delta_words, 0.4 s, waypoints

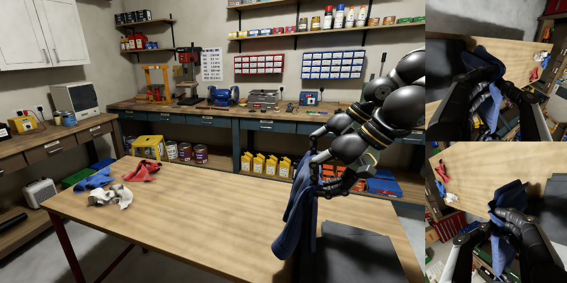R 303 308 622, -52 82 22, 76 57 -31, 2, tips 0 -6 142, 23 6 145, 0 14 147, -23 6 144. L 232 304 451, -52 82 23, -76 -57 33, 3, tips 0 6 143, 23 -7 145, 0 -14 147, -23 -8 145. Base. Camera 1463, -2 37 93, 100 5 0

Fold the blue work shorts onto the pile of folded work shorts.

R left 9 down 34 away 4 tipnear 1 cw 1 tipright 2 close 2t500509495i500497499m500490496r500497499 L left 9 down 34 away 5 tipnear 1 cw 1 tipright 2 close 3t500489494i500504498m500510496r500505498 B500500500
